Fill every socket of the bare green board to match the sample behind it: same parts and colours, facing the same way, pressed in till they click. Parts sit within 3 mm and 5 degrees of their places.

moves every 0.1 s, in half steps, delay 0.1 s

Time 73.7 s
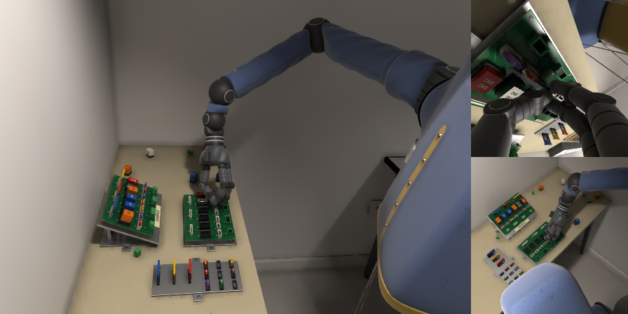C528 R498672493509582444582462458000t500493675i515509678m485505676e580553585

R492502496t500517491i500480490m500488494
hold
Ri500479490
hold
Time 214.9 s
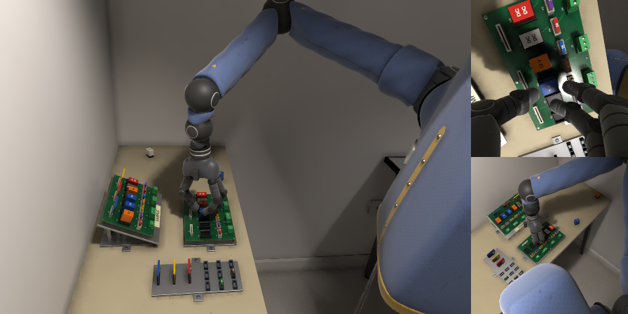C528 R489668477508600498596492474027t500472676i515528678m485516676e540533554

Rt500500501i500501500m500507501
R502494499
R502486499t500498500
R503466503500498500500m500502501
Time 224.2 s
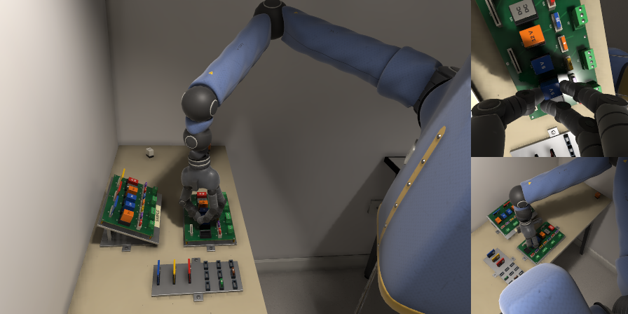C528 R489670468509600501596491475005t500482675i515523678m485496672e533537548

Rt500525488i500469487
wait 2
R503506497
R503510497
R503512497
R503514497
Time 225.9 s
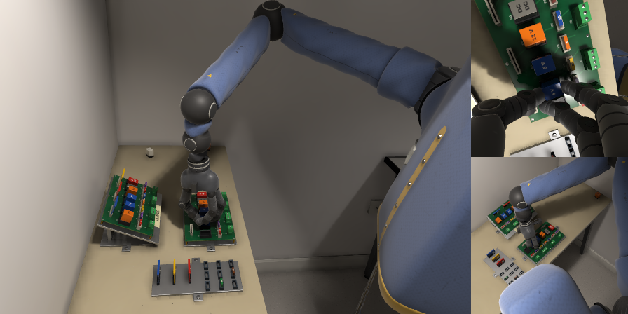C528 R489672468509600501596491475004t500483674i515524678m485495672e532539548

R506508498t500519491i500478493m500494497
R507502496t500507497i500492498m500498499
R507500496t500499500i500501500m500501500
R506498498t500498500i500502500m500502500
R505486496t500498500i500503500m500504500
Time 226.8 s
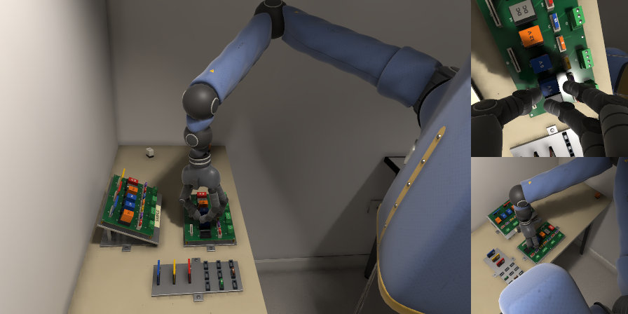C528 R490669467509600500596491475019t500476675i515529678m485507674e534537549

Rt500500501i500495500m500511503
Rm500505502
R500494497m500503501
R503486500500502500500
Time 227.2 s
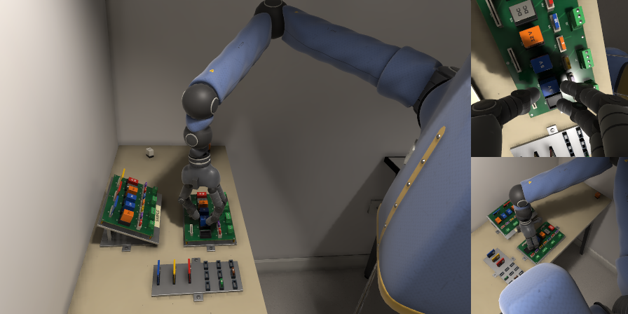C528 R490669467509600500596491475027t500474677i515525678m485522678e534537549

R502472514500510500500
R504462536503520500500e531480528
R505468571504542502500e552488550
R505482600504562502500e568502566
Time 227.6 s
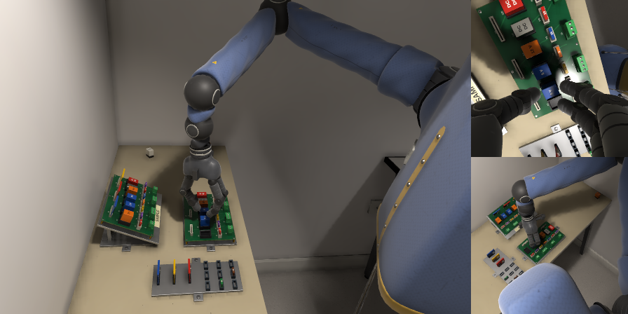C528 R490663473509600500593492465027t500475677i515525678m485524678e537534552

R505494615505572503500e576512572
R505498618507572502500e575518568
R505498615507572502500e577516564
R505498615505574503500e577516558
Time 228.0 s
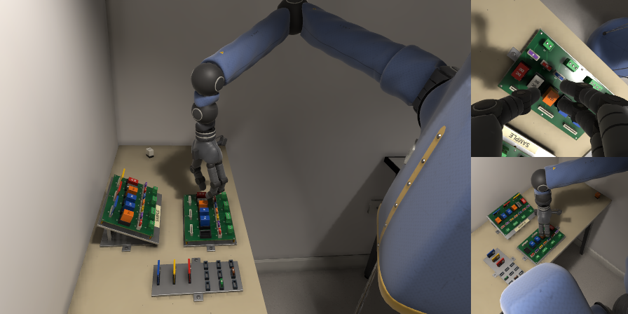C528 R491662497507600500564495424027t500475677i515525678m485524678e552535566

R505498615505574503500e577516555
R506498617505572503500e571520548
R506500617505572503500e571520545
R506500617505572503500e566520539
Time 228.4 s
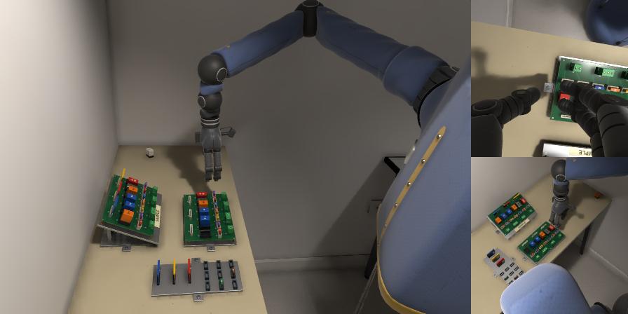C528 R492662521505600500517499401027t500475677i515525678m485524678e569538577

R506498617504572502500e562520534
R505496615503572503500e564520533
R506498617503572503500e557524528
R506498617504572505500e550522523
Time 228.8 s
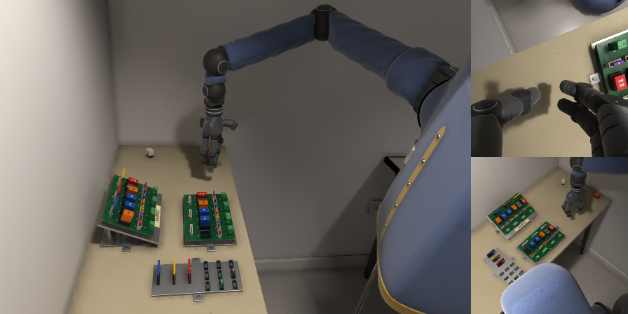C528 R493663546503600499465500406027t500475677i515525678m485524678e583542585

R506498617505574503500e545520520
R505496615503574503500e540518516
R502500615503570503500e536520515
R500504612503564503500e525520511
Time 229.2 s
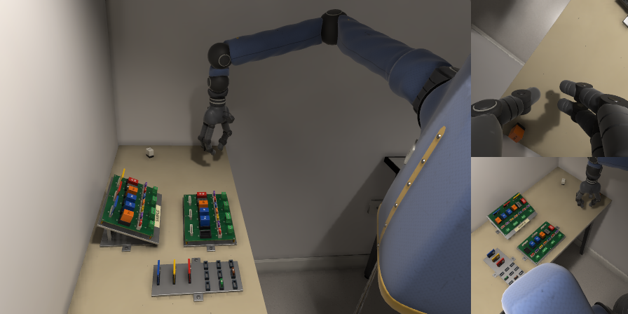C528 R494663571501600499422500437027t500475677i515525678m485524678e593545590

R497506591503540503500e509516505
R494506565501516502500e501510502
R496502532
hold
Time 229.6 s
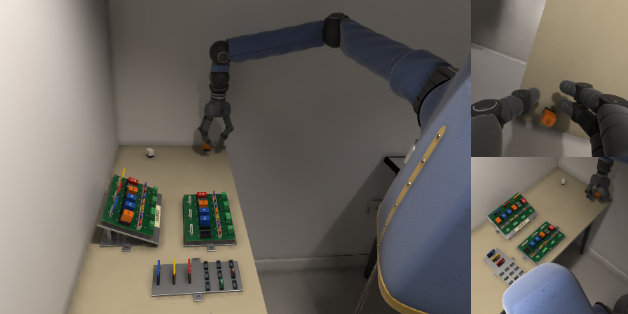C528 R493665589500600499409500459027t500475677i515525678m485524678e597548591

R500496497
hold
R500498500503502500500t500496500i500503500m500504500
R494498515510520502500
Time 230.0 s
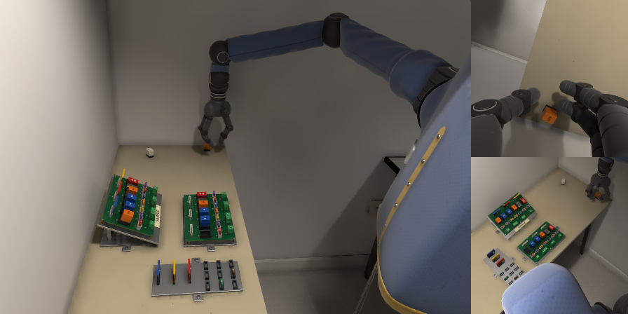C528 R493665589500600500409500458027t500475677i515525678m485524678e597548591

R487500529517540504500
R484502540521556506500
R480504545523560509500e472506492
R479504546526562512500
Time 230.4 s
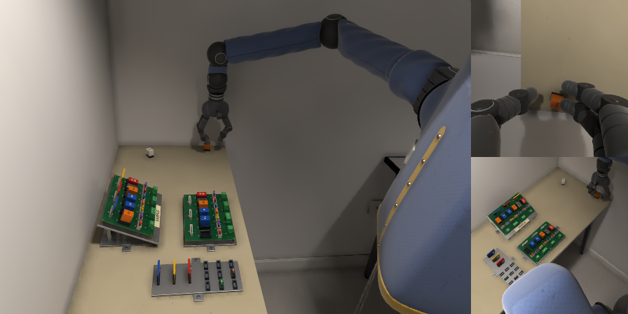C528 R490666597499599511401500488034t500471677i515527678m485528678e595549591

R479506544526560515500
R484510540523552515500
R488514533517540514500
R491508518510524509500
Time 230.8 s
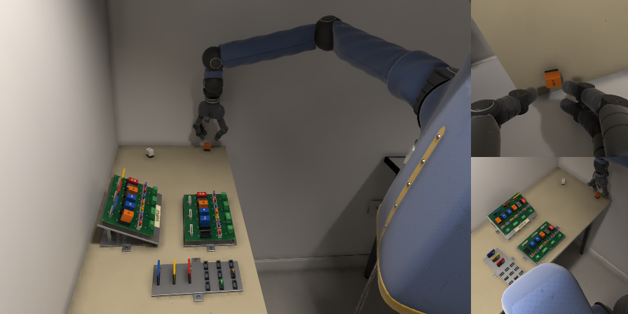C528 R486668607498596528404490526034t500471677i515527678m485528678e590550589

R498502504
R500496497
hold
hold
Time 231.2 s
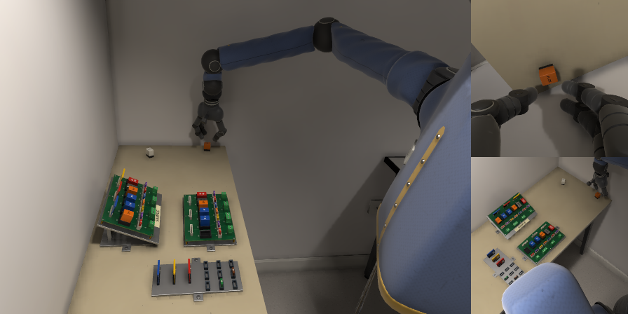C528 R486670608497595531406487533034t500471677i515527678m485528678e589552589

hold
R499510496500498500500
R495522494
R498530494500498500500e483516496
R499526496e483512496
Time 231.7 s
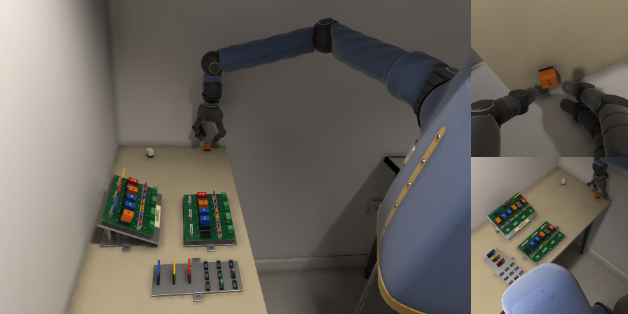C528 R485672608497595531406487532034t500471677i515527678m485528678e588553589

R503514497
R502502499
hold
hold
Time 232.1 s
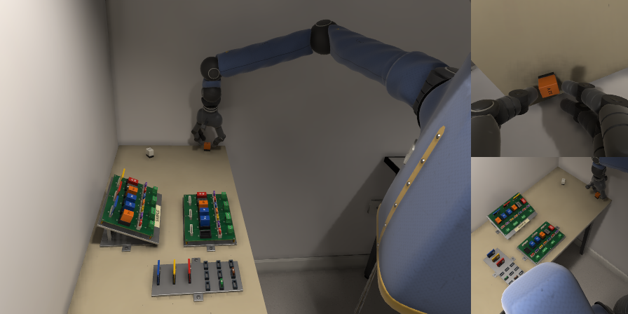C528 R485676608497595531406487531034t500471677i515527678m485528678e587554588

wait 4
R502494496
hold
hold
hold
Rt500505500i500494500m500495500
R503498497
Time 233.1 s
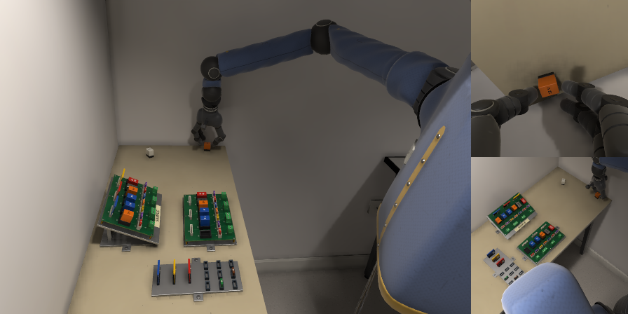C528 R485676608497595531406487531034t500471677i515527678m485528678e587554588

Rt500505500i500494500m500495500
R503496497t500505500i500494500m500495500
Rt500505500i500499500m500495500
Rt500500499m500495500
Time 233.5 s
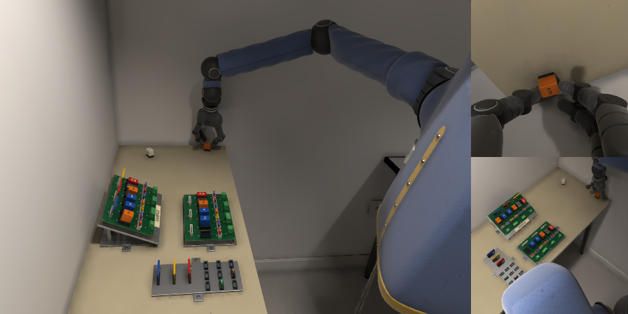C528 R485676608497595531406487531023t500476677i515522679m485522678e587554589

Rt500499499m500495500
Rm500495500
Rm500495500
Ri500499499m500495500
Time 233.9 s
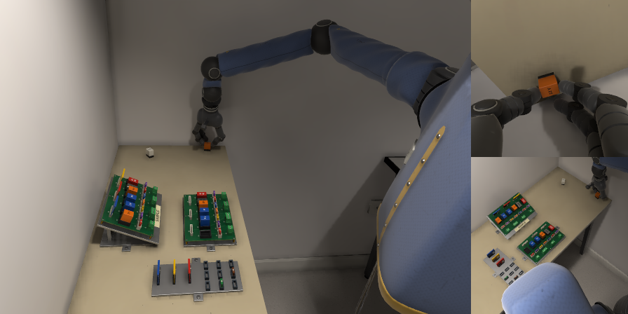C528 R485676608497595531406487531021t500476676i515523679m485516678e588554589

Rm500495500
Rm500495500
Rm500495500
Rt500502499i500497499m500499499
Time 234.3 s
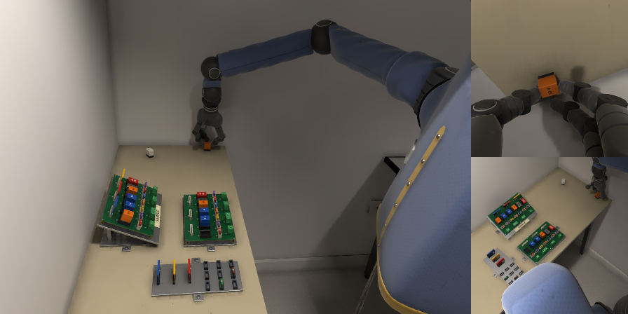C528 R485676608497595531406487531018t500475676i515522678m485511678e588554589

Rt500507498i500493498m500496498
Rt500512496i500490497m500493496
Rt500512496i500489497
Rt500511496i500488496m500494497
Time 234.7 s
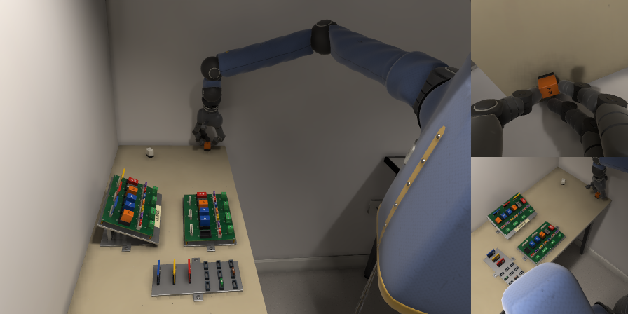C528 R485676608497595531406487531013t500478676i515521678m485506676e588554589

Ri500487496m500497499
hold
Ri500486495
hold
R503496497
hold
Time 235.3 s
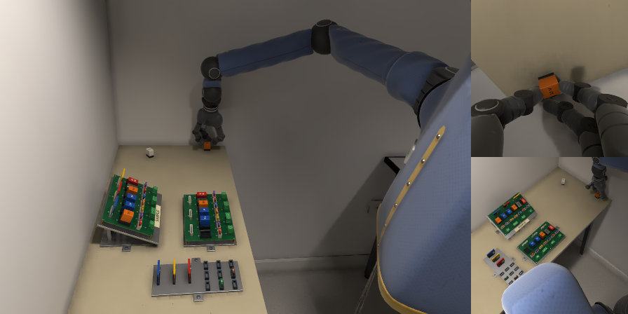C528 R485676608497595531406487531009t500479675i515522678m485501674e588554589

hold
R500484497
R501474492
R506468464
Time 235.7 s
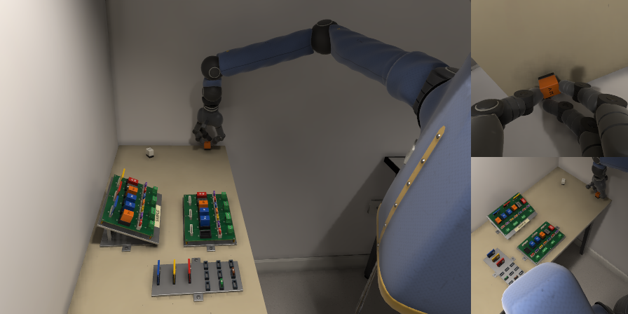C528 R485675608497595531406487531009t500479675i515522678m485501674e588554589

R512470430500496497500
R513470406498478491500e491484495
R509472396493460485500e486482493
R508478394489444481500e482484491
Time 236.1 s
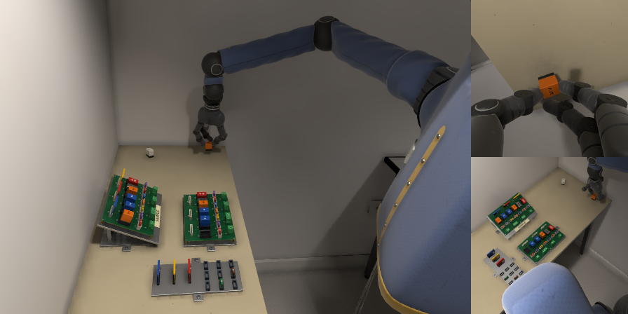C528 R487669593497595530403490522009t500479675i515522678m485500674e588551589

R507482393488436479500e476470486
R507484396488432479500e469458482
R505484394486430480500e465464480
R504488392486430480500e472478485
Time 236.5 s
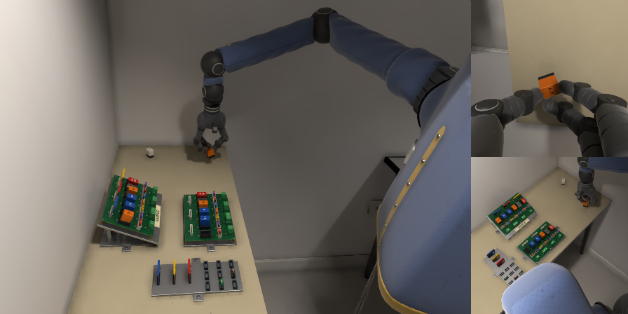C528 R488666572499598521403504477009t500479675i515522678m485500674e585544586

R504488395486430483500e473488486
R504488395486430486500e473492486
R504488395484430487500e472492485
R505488394483430488500e472492485
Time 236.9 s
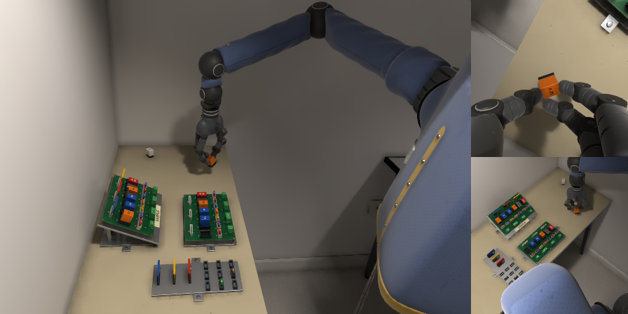C528 R489664550501599512427509433009t500479675i515522678m485500674e579539583

R504488395484430490500e472492485
R503488394484430493500e472492485
R503488394482430494500e470494483
R504488395482430497500e469498482
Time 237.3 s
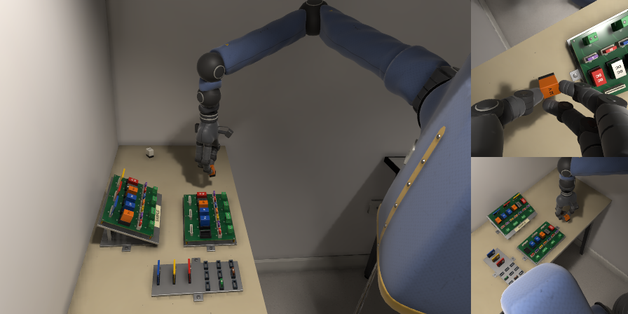C528 R490663529504600502469503405009t500479675i515522678m485500674e572537579

R504490392482428497500e465498480
R504490392482428500500e469496482
R503488394481430503500e469504482
R504488395480432504500e474516488
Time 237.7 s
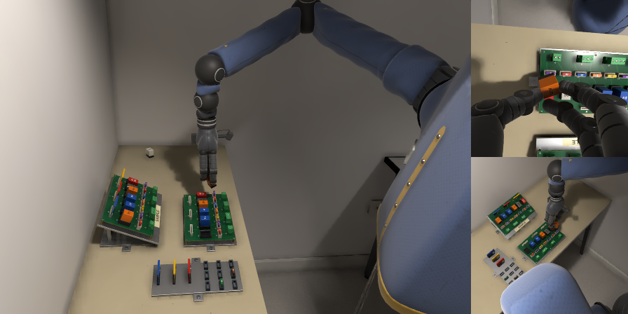C528 R490661507506599492519491402009t500479675i515522678m485500674e565535575

R504488395480430504500e469518484
R504490395480430507500t500509498i500485495e468508480
R504490395479432509500
R505488394479432509500
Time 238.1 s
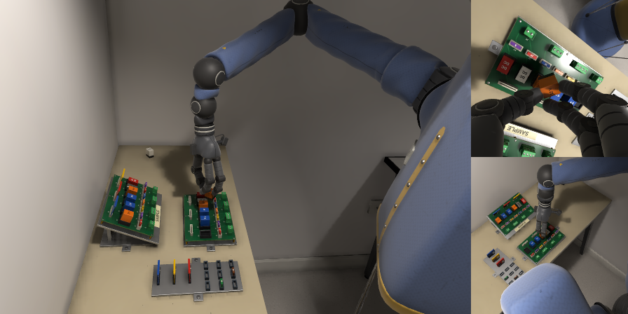C528 R490659486509598482564481425009t500479676i515522678m485500674e558536570

R505492394479432512500
R505504397479434515500t500510497i500484495m500498500e464514475
R503518407479440515500e464520475
R502536436486462509500
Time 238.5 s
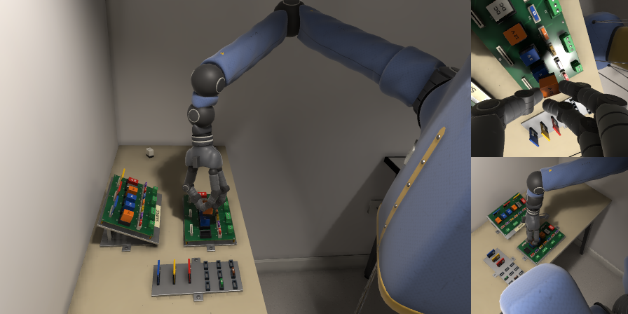C528 R491659464511596473592480467009t500480676i515522678m485500674e550537564

R502548467
R501534492
R503512497498500501500
hold
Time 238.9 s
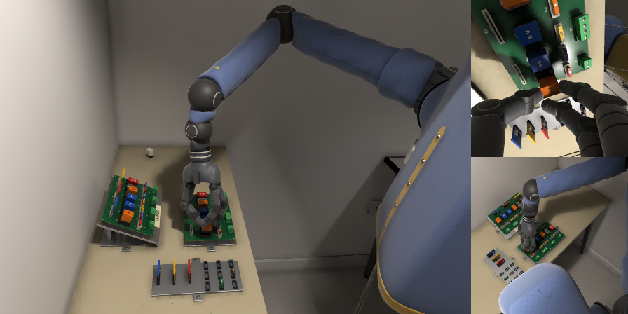C528 R491667458512595471596481478008t500480676i515522679m485499674e544542561

R500496497
hold
R500504497503502503500
R502508496507504505500
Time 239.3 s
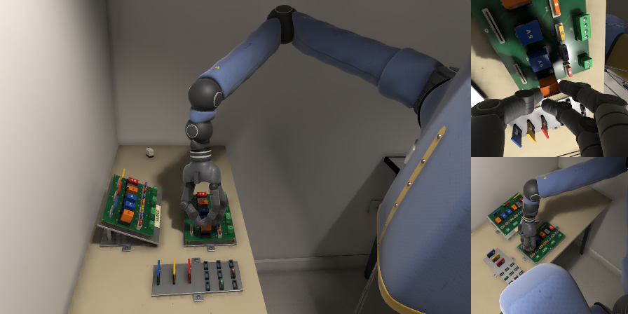C528 R491667458511595470596482479008t500480676i515522679m485499674e545542561

R502512496
R502510496
R502508499
R502502499
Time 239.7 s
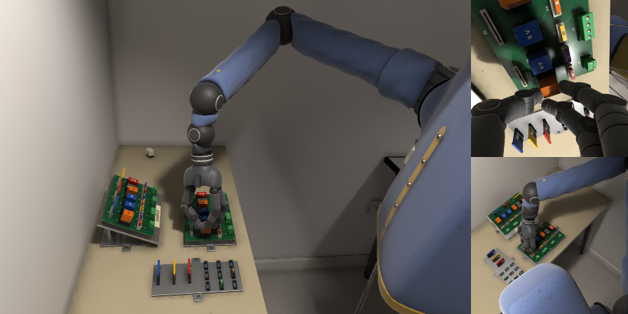C528 R491669458509596473596484477008t500480676i515522679m485499674e544543560

hold
hold
R502502499t500518492i500477491m500494497
R500504497t500526487i500471487m500488493
R500506497i500470487
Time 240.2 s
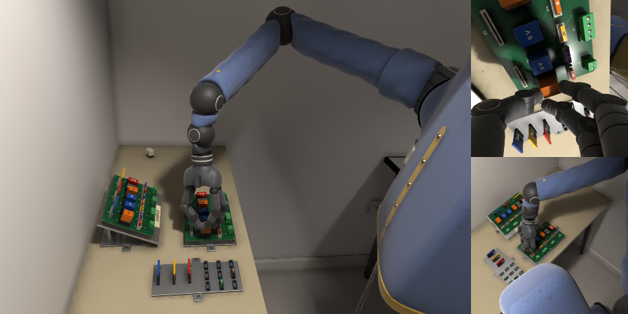C528 R491669458509596473596484477007t500480676i515522679m485498674e544544560

Rt500526488i500468486m500492496
R500504500m500495498
hold
hold
R500508500
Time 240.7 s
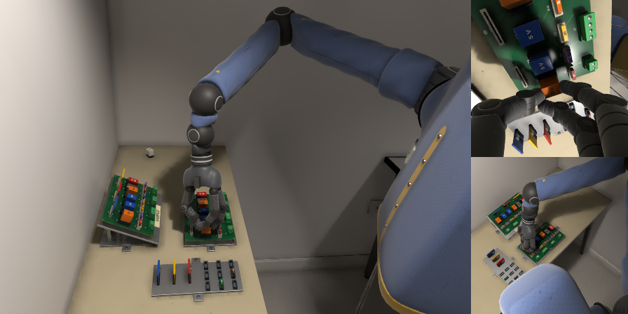C528 R491669458509596473596484477004t500482675i515523679m485493671e543544560

R500510500
R500512500
R498514501t500524489i500466485
hold
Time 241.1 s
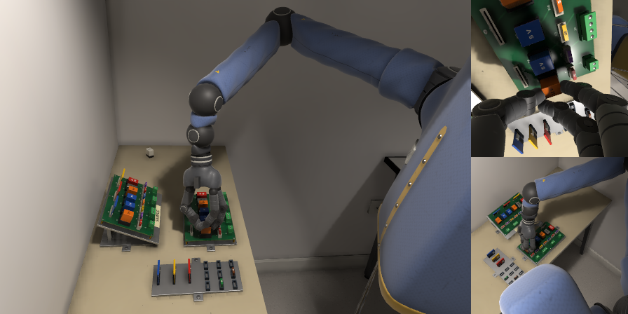C528 R491670458509596473596484477003t500483675i515523679m485493671e543544560

Rt500526487i500471489m500493496
hold
hold
R502512499
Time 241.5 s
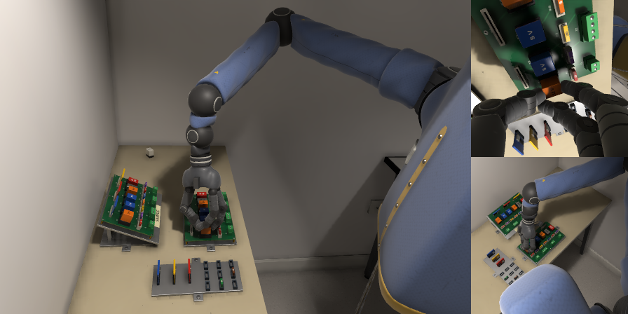C528 R491670458510596473596484477003t500483675i515525679m485493671e543544560

R503516500t500524487i500469488
R503518500
R503518500
R502518499
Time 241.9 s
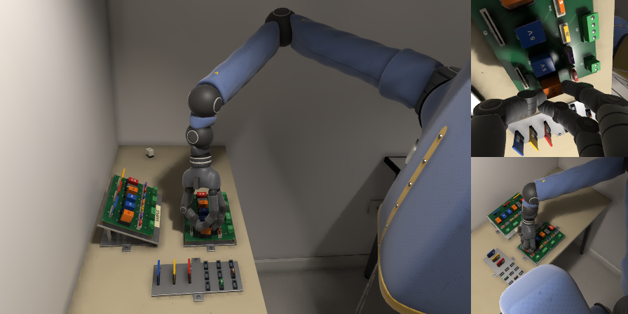C528 R491671458510596473596484477002t500484674i515525679m485493671e543545560

hold
hold
R506506498t500518492i500476493m500495498
R507500496t500506497i500491498m500498499
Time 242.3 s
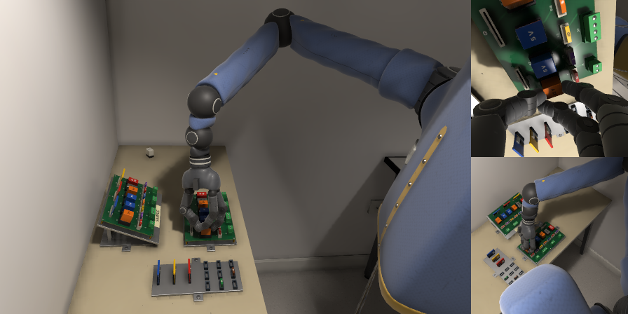C528 R490671458510596473596484477002t500484674i515525678m485493670e542545560

R507500496t500499500i500501500m500501500
R506498498t500499500i500502500m500503500
R506486498t500498499i500504500m500504500e505492503
R505476496t500497500i500504500m500505501e504482499
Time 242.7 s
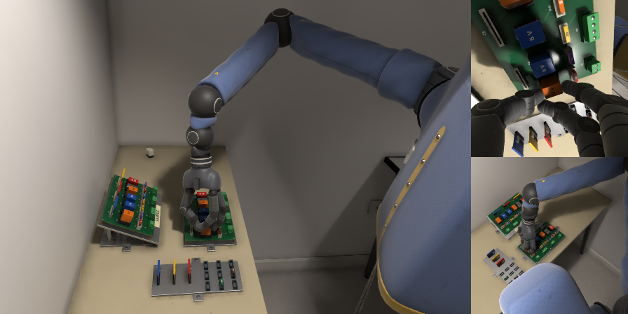C528 R491671458509596473596484477007t500481675i515527679m485494670e543545560

R503480497t500494501m500519505e505490503
Rt500494501i500500499m500524506
Rt500497501i500496499m500523505
Rt500499501i500494500m500514504
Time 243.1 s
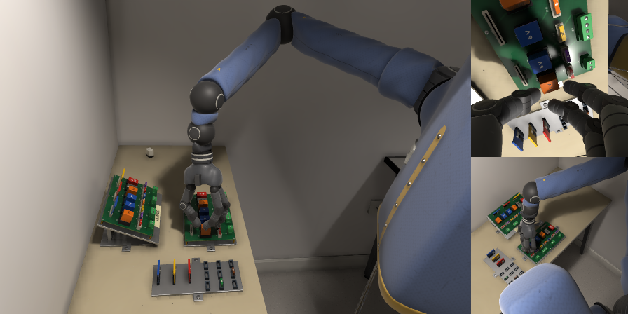C528 R491668458509596473596484477023t500475676i515529678m485513675e544543560

Rm500508502
hold
R502494496t500505500i500495500m500496500
R500490497i500494500m500495500
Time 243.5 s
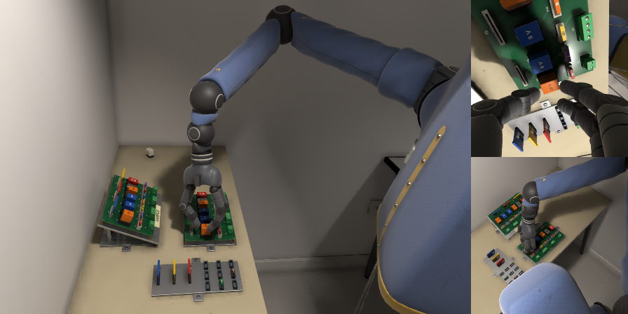C528 R491668458509596473596484477026t500475677i515524678m485523678e544543560

R497480490503498500500t500505500i500494500
R489468478504496502500t500503499i500496499m500498499
R472466451508488506500t500511496i500491497m500492497
R452482420513480510500t500504499i500496499m500497499e423468411
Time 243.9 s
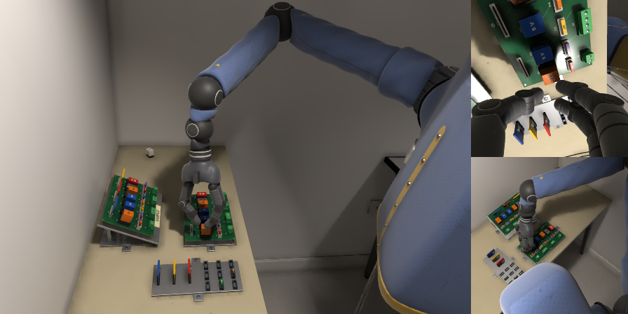C528 R489664455509596475597486479015t500481676i515518678m485518677e542540558

R438498398517474512500t500508498i500493498m500494499e401486382
R436504392520472512500t500495502i500504501m500503502e401492369
R440506397520472512500t500495502
R440504399520472512500
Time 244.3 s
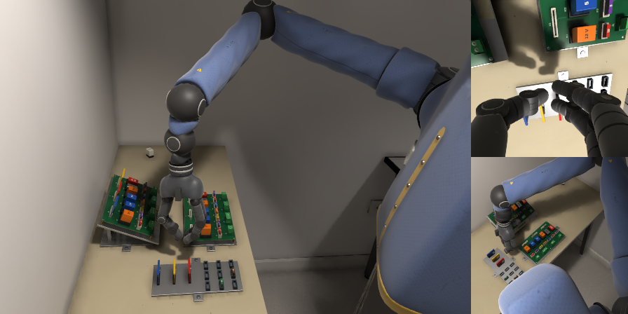C528 R476663436505599488600494496006t500485675i515514677m485514677e524536536

R447508409516474510500i500502501
R458512428512480508500
R474514454509488505500m500501500
R488508479
